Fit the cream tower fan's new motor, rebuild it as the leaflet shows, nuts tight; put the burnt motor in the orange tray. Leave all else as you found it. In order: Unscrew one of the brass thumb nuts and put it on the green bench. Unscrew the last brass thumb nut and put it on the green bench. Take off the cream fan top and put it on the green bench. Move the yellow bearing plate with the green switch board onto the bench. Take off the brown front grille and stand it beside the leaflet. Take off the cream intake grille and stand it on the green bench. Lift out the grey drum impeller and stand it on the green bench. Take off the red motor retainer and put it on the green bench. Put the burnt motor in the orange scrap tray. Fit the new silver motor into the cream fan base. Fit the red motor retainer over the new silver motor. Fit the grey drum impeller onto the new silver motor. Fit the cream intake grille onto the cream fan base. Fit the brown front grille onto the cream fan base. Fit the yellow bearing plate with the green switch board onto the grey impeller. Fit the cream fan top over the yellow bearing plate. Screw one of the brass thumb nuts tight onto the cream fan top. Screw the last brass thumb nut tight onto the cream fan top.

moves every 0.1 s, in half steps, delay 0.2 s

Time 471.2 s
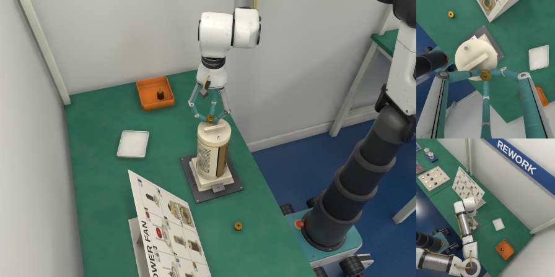C551 R504686417500600499433500574018t500484698i514508699m488509698e535610503

R506496496500556500500
R506496496500556500500
R506496496500554500500
R506496496498540499500
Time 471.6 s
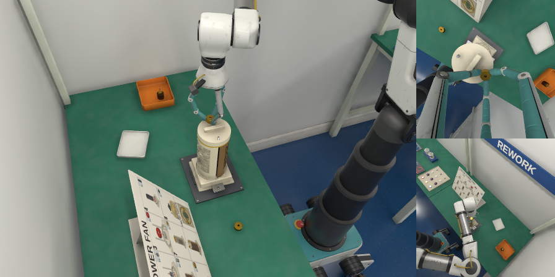C551 R504686417500600500461500592018t500483698i514507699m489508698e535610503

hold
Ri469487486m524481487
hold
hold
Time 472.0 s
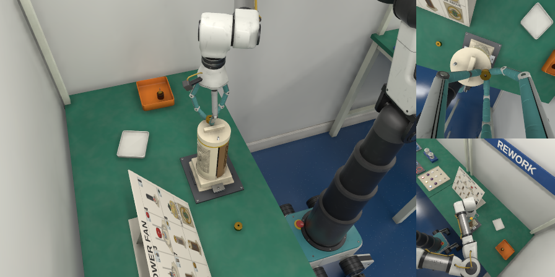C551 R504686417500600500486501599018t500483698i515507699m490509698e535611503

R506496496500494500500t501514496i475491490m517485491
R506496496500482500500t500505499i491497498m506495498
R506496496500444500500t500499500i501500500m500501500
R506496496500402500500i501500500m499501500
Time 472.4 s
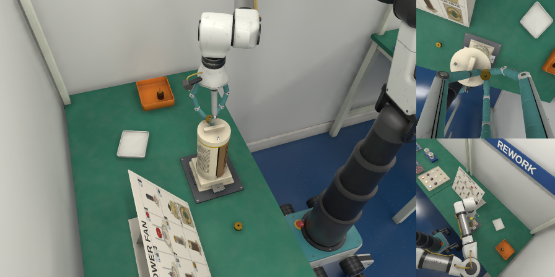C551 R504686417500600499486501599018t500483698i515507699m490509698e535611503

R503498497500374500500t500498500i501500500m499501500e501488504
R503498497500362500500t500498500i500499500m499501500
R503498497500360500500t500499500i500497499m499501500
R503498499500360500500t500501500e502488507
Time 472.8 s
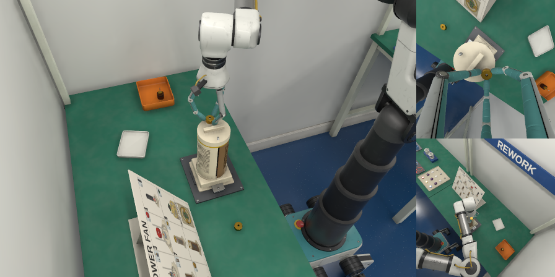C551 R504686417500600500444500583024t500482698i518511700m488510699e535610503

R503498499497360501500m500500499
R501496498497360501500i499498499
R503498499500358500500m502500499e500484506
R503498497500366500500i499500500
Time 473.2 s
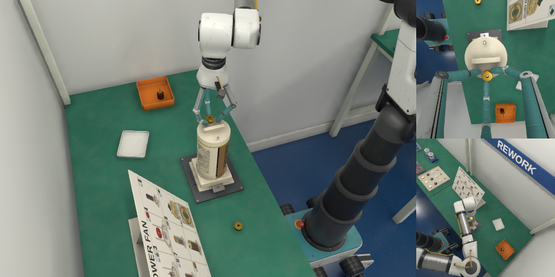C551 R504686416500600500401501517025t500481698i519509699m485511699e534608503

R503498497500404500500i500501500m504500499
R503498497500448500500
Rm505500499
Rm506499499
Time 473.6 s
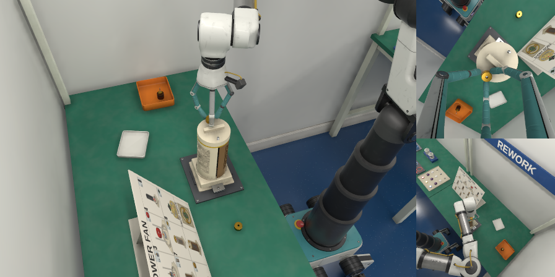C551 R504686417501600499419500442025t500482698i517509699m484511699e534606503

Ri502500501
hold
R505498498500502500500t500502501i497499501m498499501
R505498498500504500500i496499501m497499501
R505498498500508500500t500503501i496499500
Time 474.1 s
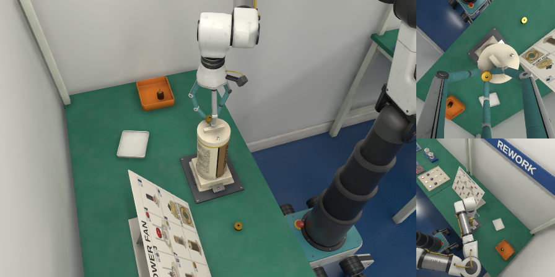C551 R504686417501600500422500438024t500482699i517509699m485511699e534606503

R505498498500510500500t500505500i500501500
R503498499500516500500t500505500
R503498499500524500500t500501499i497499499m502498499
R501498498500534500500t500509496i486492495m514491495
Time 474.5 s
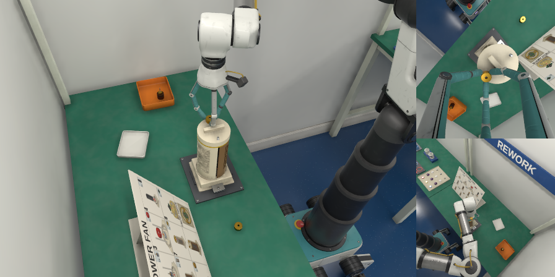C551 R504686416501600499419500441022t500486700i515508700m482512700e534606503

R501498498502544501500t500517493i476486490m524486490
R503498499502550501500t500516495i477488491m521487492
R503496499500554500500t500515495i477491491m520488492
R503496499500554500500i476493491m519487492
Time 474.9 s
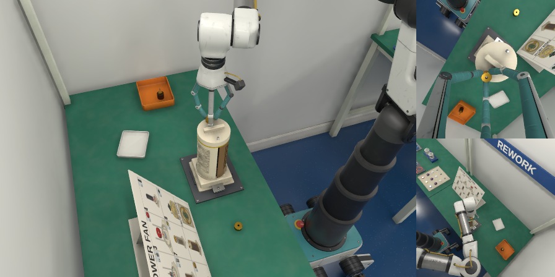C551 R504686416501600499409501459018t500487699i514505699m485511699e534607503

R503496499500556500500i475494491m518485492
R503496499500556500500
R503496499500556500500
R502496501500554500500t500516494i471493489m520482491e504500506
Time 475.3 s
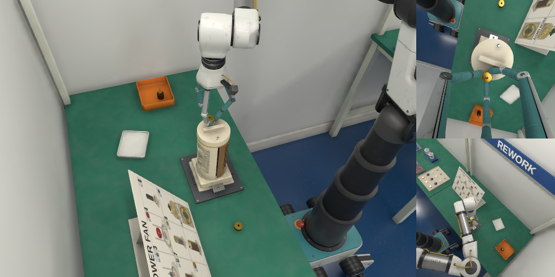C551 R504686416501600499401501490018t500488699i515505699m486512699e534608503

R502496501502554501500t500518493i468492487m523481489
R502496501502556501500t500516494i471494489m520482491
R503496499502556501500t500518493i468492487m523481489
R503496499500556500500t500520492i465491485m526479487
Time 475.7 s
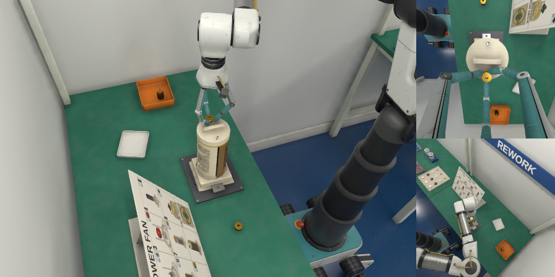C551 R504686416501600499402501521017t500488698i514505699m485511699e535609503

R503496499500556500500i465492485
R502496501500556500500e502496505
R502496501500556500500i465493486
R504496501500548500500
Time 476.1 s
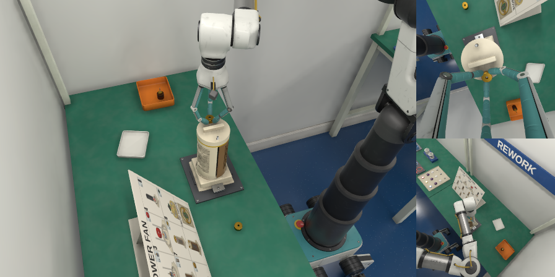C551 R504686416500600499414501552017t500489698i514505699m485511699e535610503

R504496501500538500500
R504496501500526500500i464494485m525478487
R504496501500522500500
R504496501502518501500t501520492i463495485m525477487
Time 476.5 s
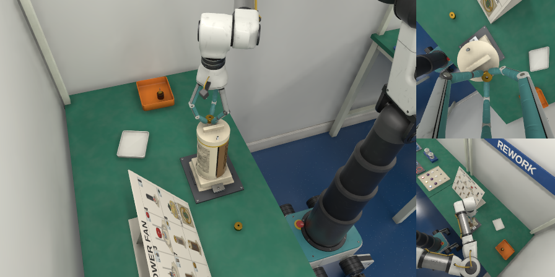C551 R504686416500600499432501573017t500488698i514505699m486511699e535609503

R504496501502518501500
R504496501501518498500
R506496502501520498500t501520492i463496485
R506496502500520500500
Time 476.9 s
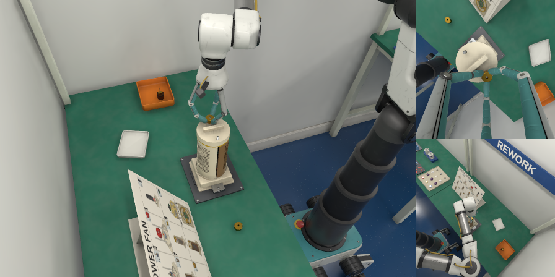C551 R504686416500600499439500579017t500489698i514505699m485511699e535610503

R506496502500518500500t501519493i462497485m524476487
R504498499500496500500
hold
hold
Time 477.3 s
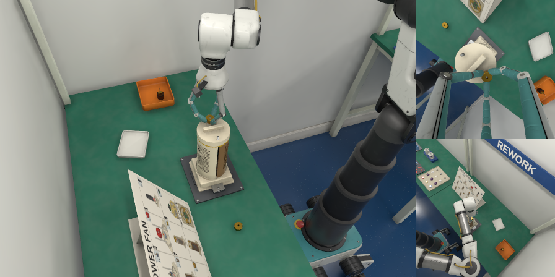C551 R504686416500600499448501585017t500488698i514506699m485511699e535610503

hold
hold
Rt501513495i474495490m519484492
Rt500504499i492499498m506496498
Rt500499500i500501500m500501500
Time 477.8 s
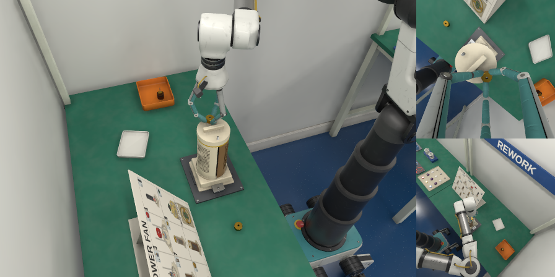C551 R503686416500600499444501583017t500489698i513507699m484510699e535610503

Rt500499500i501501500m499500500
Rt500499500i500502500m498500500
Rt500499500i500502500m497501500
Rt500494500i503504500m496502500
Rt500492500i503505499m498501500
Rm500499500
hold
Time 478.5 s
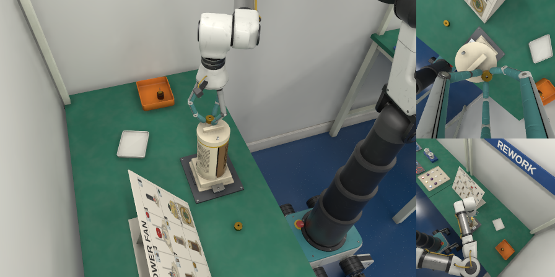C551 R504686416500600499444501583029t500482699i519509700m480512699e535610503

R503492497t500497501i500500501
R503474497t500496502
R505456493500498500500
R508446484500490500500t500496501
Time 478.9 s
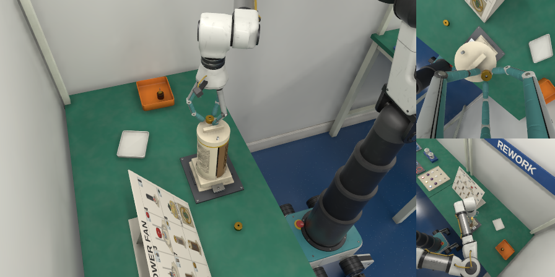C551 R504686416500600499444501583031t500480698i520512699m480511699e535610503

R513450469500476500500t500500499
R523464440502452501500t500501499
R533478412501430503500t500502500
R541488387501410503500e455502415
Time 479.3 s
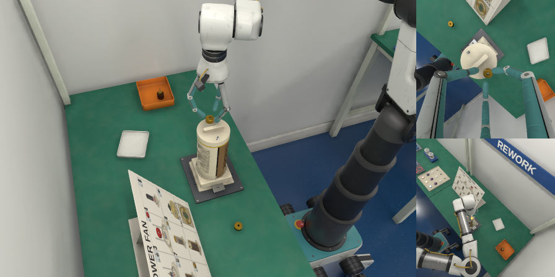C551 R504678414500600499439501579034t500476700i520512700m481511699e533608502

R544496380500402500500e456500406
R539506389500406500500
R531520405500414500500
R529552421499412502500
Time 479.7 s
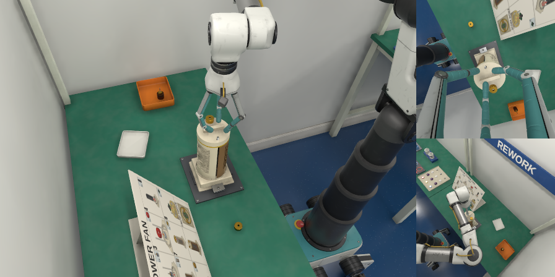C551 R510676398500600500410500544032t500478700i520512700m480511699e526608488

R531580430499404502500
R533604435499394502500e496546446
R534616438499390502500e498546444
R535622440499388502500e501546443
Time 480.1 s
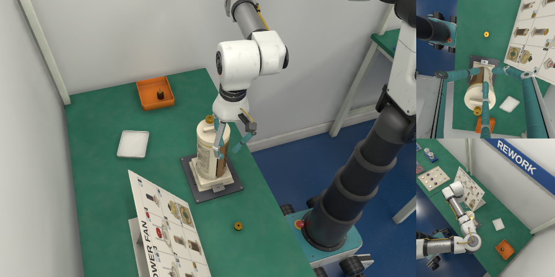C551 R515683383500600500400500492032t500478700i520512700m480511699e522611475

R535624440499386502500e504548440
R536626440500386500500e505546436
R536624440500386500500e508546435
R535620442499390502500e509542431
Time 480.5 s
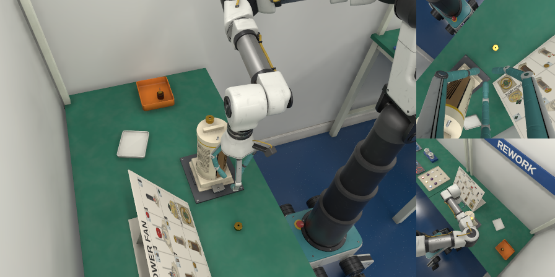C551 R521706372500600500431500428032t500478700i520512700m480511699e522621461

R532612445497398501500e512538436
R528590457497416501500
R519564469499440502500
R512536483499464502500
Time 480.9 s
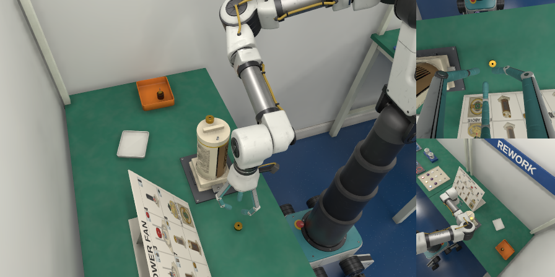C551 R526724363500600500480500402032t500478700i520512700m480511699e523626451

hold
hold
hold
R503500499
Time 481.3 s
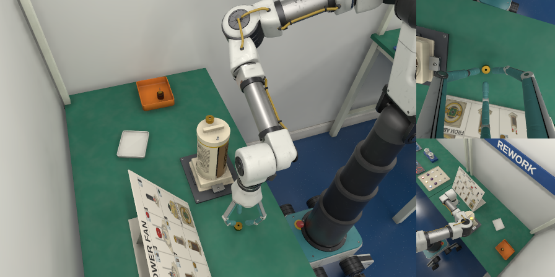C551 R528733359500600500508500400032t500478700i520512700m480511699e524629446

R501510498
R501524496
R501540496
R501550496
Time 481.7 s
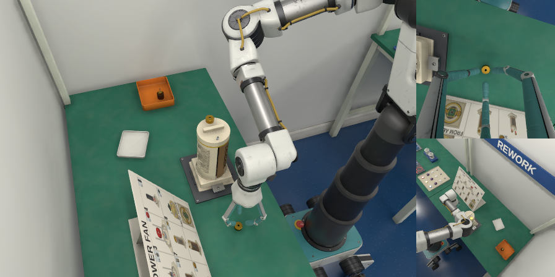C551 R528734359500600500508500400032t500478700i520512700m480511699e525630445

R503548499500502500500
R503538499
R502522501
hold
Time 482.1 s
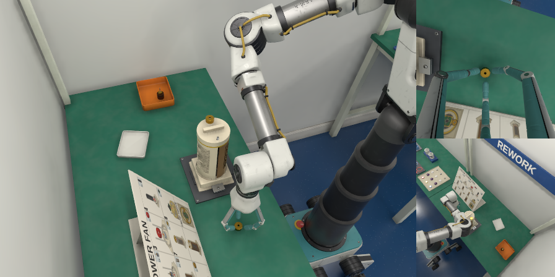C551 R528742359500600500507500400032t500478700i520512700m480511699e527635444

R503502499
hold
hold
hold
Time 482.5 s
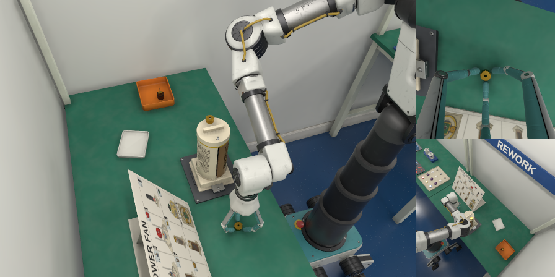C551 R528744359500600500507500400032t500478700i520512700m480511699e528636444

Rt500503500i497498500m502499500
Rt500506500i495497500m504498500
Ri495497500m504498500
Rt500506500i495497500m504498500
Rt500501500i495497500m504498500
Rt500505498i494496497m505497498
